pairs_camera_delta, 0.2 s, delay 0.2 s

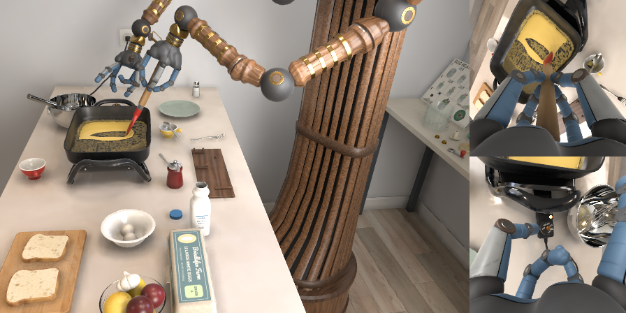R -499 -287 1870, -34 94 9, -81 -34 48, 55, tips 0 -37 179, 141 0 160, 0 38 178, 26 0 113. L -313 -265 1595, -50 78 38, -9 -48 87, 20, tips 0 20 178, 20 1 179, 0 -20 178, -19 0 178. Base. Camera 844, 8 -87 -49

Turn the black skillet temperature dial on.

R: position x=-1 y=+0 z=+1 grip=-1 index index_x=-1 index_y=+0 index_z=+0 middle middle_x=+0 middle_y=+0 middle_z=+0 ring ring_x=+0 ring_y=+0 ring_z=+0 | L: position x=+14 y=+0 z=-28 rotation rx=+1.4 ry=+4.7 rz=-8.1 grip=-15 thumb thumb_x=-3 thumb_y=-18 thumb_z=-11 index index_x=-28 index_y=-1 index_z=-17 middle middle_x=-1 middle_y=+26 middle_z=-16 ring ring_x=+30 ring_y=+0 ring_z=-20 | base forward=+0 left=+0 turn_left=+0.0
